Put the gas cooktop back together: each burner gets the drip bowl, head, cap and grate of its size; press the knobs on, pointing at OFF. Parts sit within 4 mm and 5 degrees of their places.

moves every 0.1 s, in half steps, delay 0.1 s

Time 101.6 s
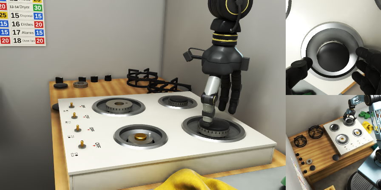C517 R548559422501600503554497584093t500443676i530555678m500560678r470555678e464409407

R470458516t500498500i500502500m500499500r500502500
R441448533m500498500
R416456547
R400470557m500498500
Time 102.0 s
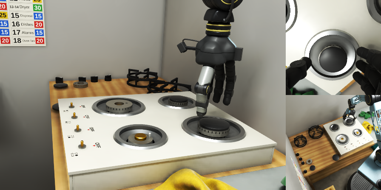C517 R540551427502600503554497584094t500441676i530557678m500559678r470557678e455400409

R398480558
R397490560
R396494559
R396498559
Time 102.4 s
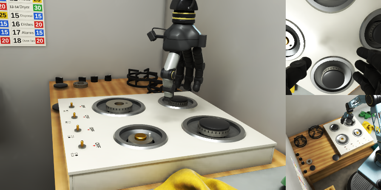C517 R519547438502600503554497584093t500441676i530557678m500557678r470557678e442391414

R396500558
R396504558
R397506560499498502500
R397508560
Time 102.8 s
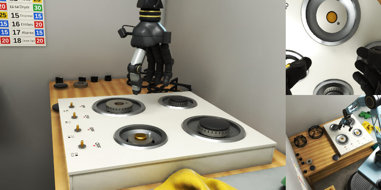C517 R498548450502600503554497584093t500441676i530557678m500557678r470557678e431386419

R396512559499500502500
R398512558
R398514558499500502500e455494541
R398518558
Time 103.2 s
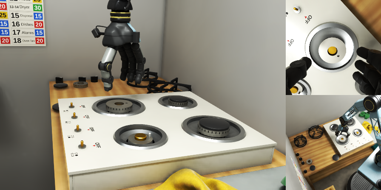C517 R477550462502600502553497584093t500441676i530557678m500557678r470557678e421383426

R398520558499500502500
R398522558
R400526557
R400532557
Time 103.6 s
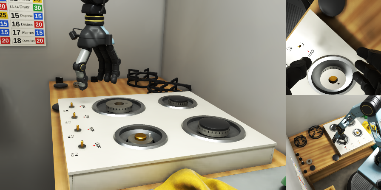C517 R456554474501600502553498584093t500441676i530557678m500557678r470557678e413384435

R400536557
R404544553499500502500
R413552550
R440560535
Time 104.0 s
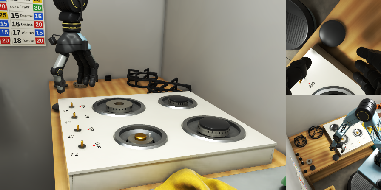C517 R436562485501600501553499584093t500441676i530557678m500557678r470557678e406388448

R467558520
R488538507
R498514501
hold
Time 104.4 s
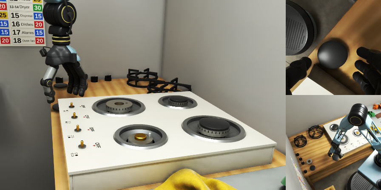C517 R429572489500600501553499585093t500441676i530557678m500557678r470557678e407393456

hold
hold
hold
R498522499
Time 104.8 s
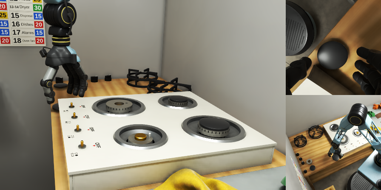C517 R429572489500600501553499585093t500441676i530557678m500557678r470557678e408393455

R498544499
R498552499
R500538500
R501520498
